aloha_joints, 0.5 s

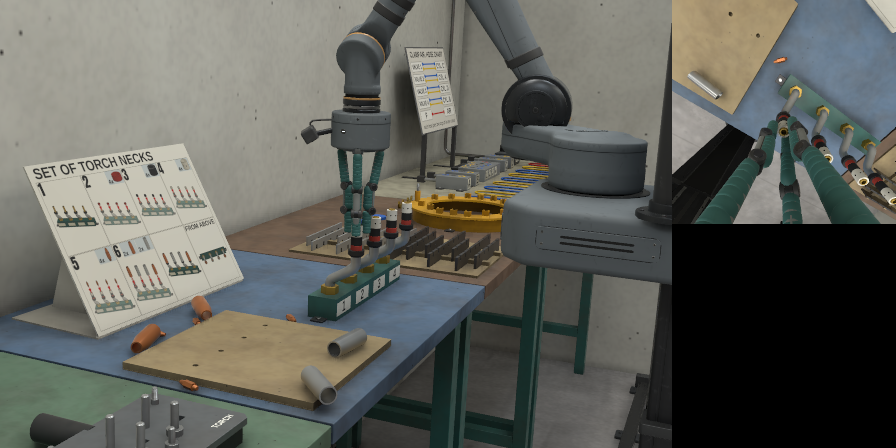R joints 43 -52 21 127 -10 37 102, 461 -62 154, 0 0 -100, 98 -21 0, 19. Torso joints 888. Base. Camera -125 1324 475, 40 -89 -21, -91 -42 3
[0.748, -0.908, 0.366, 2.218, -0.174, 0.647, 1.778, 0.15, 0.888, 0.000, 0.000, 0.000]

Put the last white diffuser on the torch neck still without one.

[0.749, -0.910, 0.366, 2.222, -0.172, 0.638, 1.782, 0.28, 0.888, 0.000, 0.000, 0.000]
